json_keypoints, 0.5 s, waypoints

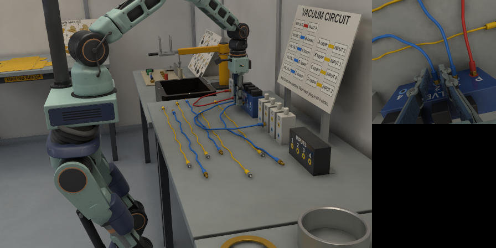R 595 223 50, -1 0 -100, 0 100 0, 23. Base. Camera 92 -1393 564, 16 93 -34, 98 -19 -5
{"arm": {"points": [595.9, 223.5, 170.1, 594.7, 202.0, 50.1, 594.9, 244.5, 50.0]}, "base": [0.0, 0.0, 0.000]}

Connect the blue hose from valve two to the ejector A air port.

{"arm": {"points": [583.9, 199.4, 215.8, 583.2, 177.7, 95.9, 583.4, 220.2, 95.7]}, "base": [-0.2, 0.3, 0.000]}
